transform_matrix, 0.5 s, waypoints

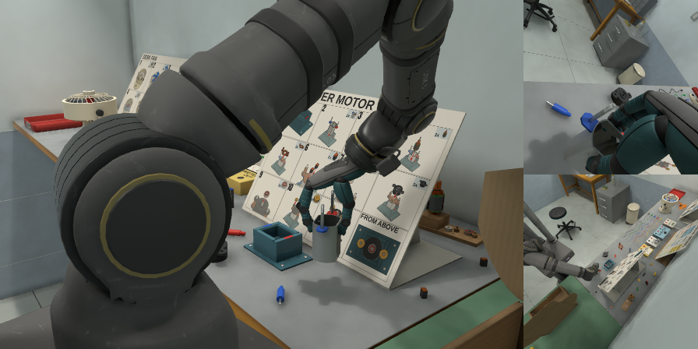R 457 164 103, 0 -1 -100, -43 90 0, 33, tips 12 14 104, 17 60 105, 3 60 105. Base. Camera -93 -287 411, 65 70 -30, 73 -68 -1
matrix: -0.901 -0.434 -0.004 0.457 -0.434 0.901 -0.007 0.164 0.006 -0.005 -1.000 0.103; gripper: 0.033; thumb: 0.012 0.014 0.104; index: 0.017 0.060 0.105; middle: 0.003 0.060 0.105
base: 0.000 0.000 0.000

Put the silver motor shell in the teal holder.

matrix: -0.985 0.170 -0.009 0.465 0.170 0.985 0.001 0.202 0.009 -0.001 -1.000 0.103; gripper: 0.018; thumb: 0.013 0.032 0.101; index: 0.017 0.049 0.103; middle: 0.004 0.054 0.104
